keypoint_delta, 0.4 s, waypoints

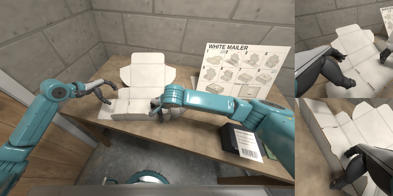R 52 492 285, 8 98 -18, -36 20 91, 96, tips 16 -8 123, 21 105 124, 4 105 126. L -180 409 345, 55 84 -1, -16 10 -98, 74, tips 15 -2 124, 21 -91 125, 5 -91 125. Base. Head 0 52. Camera 522, 0 78 62, 100 0 0

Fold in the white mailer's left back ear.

R500512502503493490503503488t500501499i500500500m501507499 L443553539563453502542452513t500500500i500500500m500500500 B500500500 E501500
